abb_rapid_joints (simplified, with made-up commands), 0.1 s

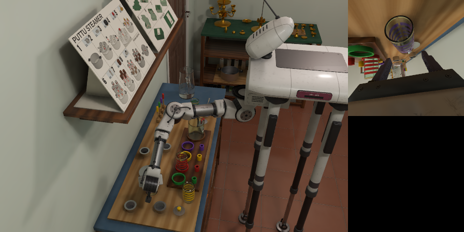R joints -20 99 -121 76 92 -110 -19, 658 316 876, 25 -72 -65, 94 33 -1, 80. Torso joints 653. Base. Camera 277 1387 2113, 18 -78 -60, -98 -21 -2
MoveAbsJ [-20.0,99.4,-120.8,76.5,92.5,-110.3,-19.2], v10, fine, tool0;
g_MoveTo 79.8;
Set_torso [652.6];
Set_base [0.0,0.0,0.0];

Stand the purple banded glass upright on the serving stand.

MoveAbsJ [-20.5,98.8,-121.7,76.1,92.5,-109.4,-18.9], v40, fine, tool0;
Set_base [-0.2,-0.2,0.0];
